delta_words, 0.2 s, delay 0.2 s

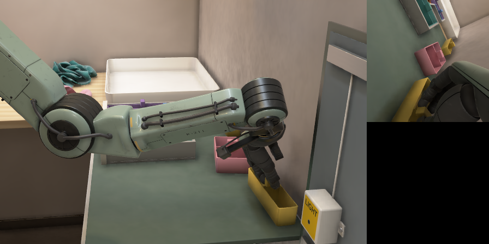R 193 454 830, 42 90 8, -20 0 98, 14, tips 19 36 149, 31 68 150, 8 71 150, -13 49 80. Base. Camera 528, 0 37 93, 100 -1 0

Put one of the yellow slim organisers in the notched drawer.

R up 9 close 14t503526492i498490495m499488495r500500496 B500500500
